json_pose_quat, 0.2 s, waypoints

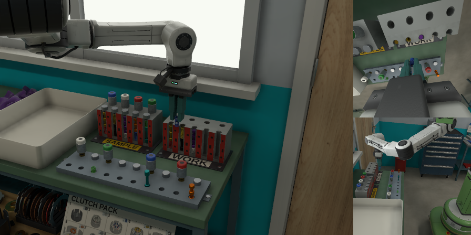R 803 -61 957, -1 0 -100, -1 -100 0, 12. Base. Camera -131 -412 1434, 84 32 -44, 36 -93 2
{"arm": {"position": [0.803, -0.061, 0.957], "rotation": [0.001, -1.000, 0.006, 0.003], "gripper": 0.012}, "base": [0.000, 0.000, 0.000]}

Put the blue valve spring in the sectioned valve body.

{"arm": {"position": [0.834, -0.105, 0.959], "rotation": [0.001, -1.000, 0.006, -0.001], "gripper": 0.009}}
